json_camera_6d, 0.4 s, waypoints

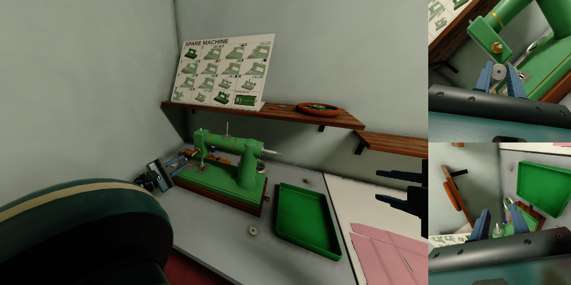R 334 85 276, 16 6 99, -8 100 -4, 37. L -122 76 556, 71 -42 57, 45 89 9, 27. Base. Head 44 27. Camera 1267, 0 -89 -46
{"right": {"position": [0.334, 0.085, 0.276], "rotation": [0.984, 0.071, -0.161, -0.079, 0.996, -0.044], "gripper": 0.037}, "left": {"position": [-0.122, 0.076, 0.556], "rotation": [0.540, -0.193, -0.820, 0.450, 0.889, 0.087], "gripper": 0.027}, "base": [0.000, 0.000, 0.000], "head": [0.772, 0.480]}

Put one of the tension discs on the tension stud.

{"right": {"position": [0.335, 0.085, 0.276], "rotation": [0.984, 0.071, -0.161, -0.079, 0.996, -0.044], "gripper": 0.037}, "left": {"position": [-0.100, 0.067, 0.517], "rotation": [0.413, -0.004, -0.911, 0.454, 0.868, 0.202], "gripper": 0.018}, "base": [0.000, 0.000, 0.000], "head": [0.771, 0.480]}
